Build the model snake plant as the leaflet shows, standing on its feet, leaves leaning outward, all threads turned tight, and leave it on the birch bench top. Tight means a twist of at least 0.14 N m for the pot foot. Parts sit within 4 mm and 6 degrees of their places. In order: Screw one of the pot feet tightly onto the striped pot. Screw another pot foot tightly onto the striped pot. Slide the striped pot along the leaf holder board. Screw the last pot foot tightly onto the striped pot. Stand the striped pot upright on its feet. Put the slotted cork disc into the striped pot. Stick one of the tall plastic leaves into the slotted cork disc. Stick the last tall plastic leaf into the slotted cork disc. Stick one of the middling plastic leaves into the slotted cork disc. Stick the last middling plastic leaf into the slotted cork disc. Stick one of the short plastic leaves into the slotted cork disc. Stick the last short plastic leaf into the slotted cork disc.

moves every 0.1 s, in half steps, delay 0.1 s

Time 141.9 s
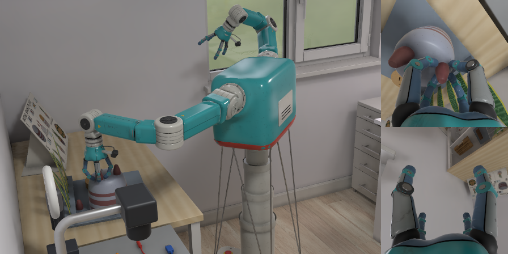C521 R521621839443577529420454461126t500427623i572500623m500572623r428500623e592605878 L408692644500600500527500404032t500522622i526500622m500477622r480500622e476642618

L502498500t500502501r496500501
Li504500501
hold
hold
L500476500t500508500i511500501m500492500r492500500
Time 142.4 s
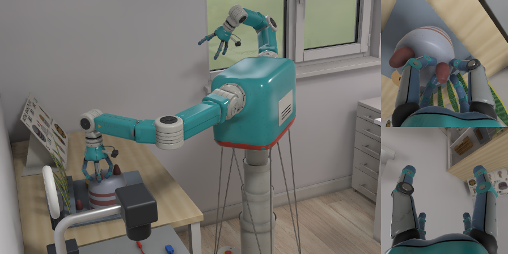C521 R521621839443577529420454461126t500427623i572500623m500572623r428500623e592605878 L409692644500600500527500404035t500524623i529500623m500476623r476500623e476642617

L502454502t500516500i521500500m500484500r484500500
L509450511t500523500i523500499m500477500r477500500
L516458520500498500500t500525500i524500499m500474500r473500500
L519470529500496500500t500526500i524500500m500472500r472500500
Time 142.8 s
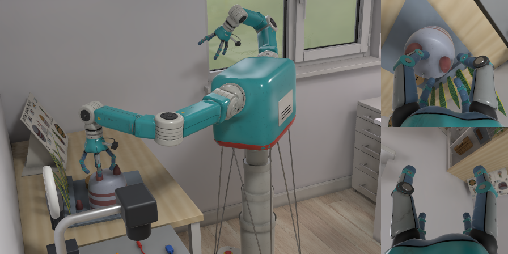C521 R521621839443577529420454461126t500427623i572500623m500572623r428500623e592605878 L410683646499600500527500404080t500547624i552500623m500454624r454500624e476638617

L522480533500494500500t500524500i521500500m500473500r473500500
L520488531m500482499r482500499
L517492524500498500500t500509499m500491499
L510494513i501500500
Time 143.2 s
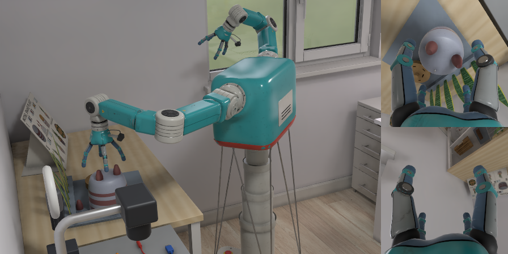C521 R521621839443577529420454461126t500427623i572500623m500572623r428500623e592605878 L414680653499600499530500405126t500572624i573500623m500428623r428500623e477636617

hold
hold
hold
Lt500502499i502500499m500498499r497500499
Lt500510495i511500495m500489495r489500495
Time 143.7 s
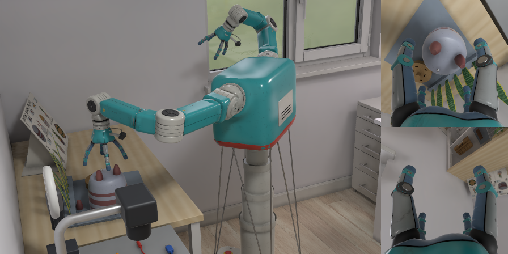C521 R521621839443577529420454461126t500427623i572500623m500572623r428500623e592605878 L415680653499600500530500405126t500574623i573500623m500427623r427500623e477636617

Lt500522486i522500486m500478486r477500486
Lt500527480i527500479m500473479r473500479
Lt500521481i522500480m500478480r478500480
hold
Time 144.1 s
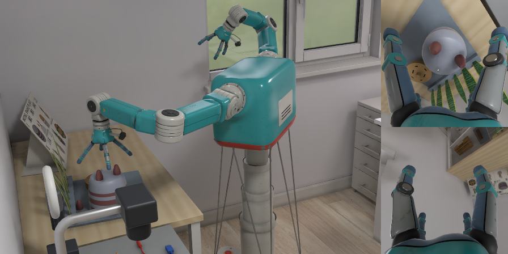C521 R521621839443577529420454461126t500427623i572500623m500572623r428500623e592605878 L415680653499600500530500405126t500601604i600500605m500401605r401500605e477636617

hold
hold
hold
L500512500500498498500t500496504i494500506m500505505r505500505
L500528500t500491507i490500508m500509507r509500507
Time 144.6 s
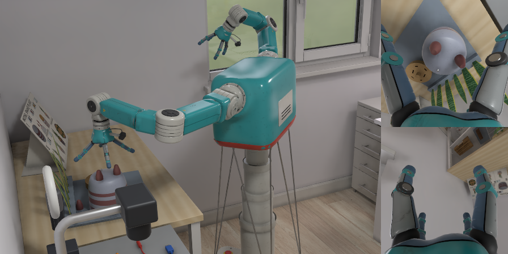C521 R521621839443577529420454461126t500427623i572500623m500572623r428500623e592605878 L415681653500600500531500405126t500602603i601500603m500399604r399500604e477637617

L500536502502498500500t500492506i492500507m500508506r507500506
L500536500i497500502m500503502r503500502
L500536500500498500500i501500498m500499498r499500498
L500534500t500502496i507500493m500493493r493500493
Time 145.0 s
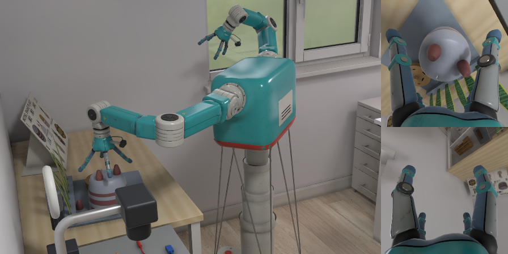C521 R521621839443577529420454461126t500427623i572500623m500572623r428500623e592605878 L414690653500600500532500405126t500592611i590500614m500410613r409500613e477641617

L498530500t500495503i514500486m500486486r486500486
L500528498t500493505i514500486
L502522498t500494505
L502518500t500496502i502500498m500498498r498500498
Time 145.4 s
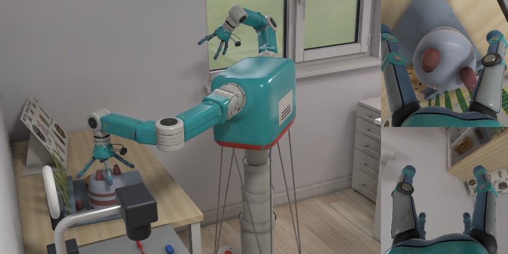C521 R521621839443577529420454461126t500427623i572500623m500572623r428500623e592605878 L414696653500600500533500405126t500587615i601500603m500399604r399500604e477644617

L500516500t500489506i491500509m500509509r509500509
L500512500t500499501i495500505m500503503r504500504
L502506500i491500506m500508505r509500506
Li493500504m500504502r507500504
